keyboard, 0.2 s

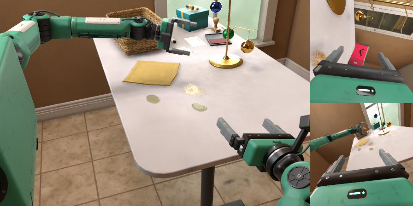R 176 428 543, -26 7 96, 94 26 23, 110. L 108 447 1118, 97 21 -15, 21 -98 -4, 110. Camera 1373, -4 55 83, 100 7 0

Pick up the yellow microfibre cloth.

L> a9 f10 s4 i13 e7 j2
